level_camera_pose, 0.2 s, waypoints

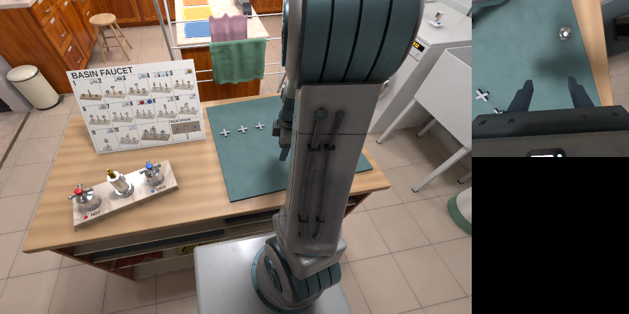R 153 565 447, 0 100 0, -8 0 -100, 56. Base. Camera 681, 0 80 59, 100 0 0
R538641362500600500492500400056 B500500500

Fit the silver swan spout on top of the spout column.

R547643364500600500475500403056
